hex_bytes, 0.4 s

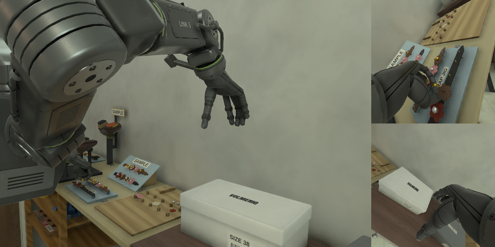R 77 75 614, 0 100 0, 73 0 68, 81, tips 13 -10 103, 18 89 104, 3 90 105, -11 90 102, -24 88 86. L -462 440 1257, 0 100 0, -98 0 -18, 2, tips 15 -27 90, 17 -46 92, 6 -37 52, -9 -36 47, -18 -35 43. Base. Camera 494, 0 13 99, 100 -2 0

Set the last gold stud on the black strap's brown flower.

8018048018008008000008008008008008008008008008008008008008008008007F9818812800800800FE3800800800800800800800800800800800800800800800800800800
